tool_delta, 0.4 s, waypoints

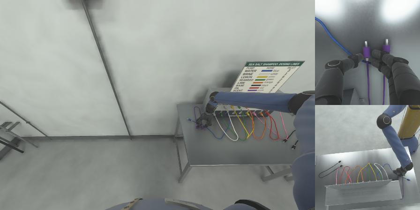R 447 874 627, 0 100 -2, -96 1 29, 23, tips 0 -23 177, 15 22 178, -15 22 178. Base. Camera 1746, 0 68 73, 100 0 0

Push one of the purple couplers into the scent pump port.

R499499503500500500477t500508500i500492500m500495500 B500500500
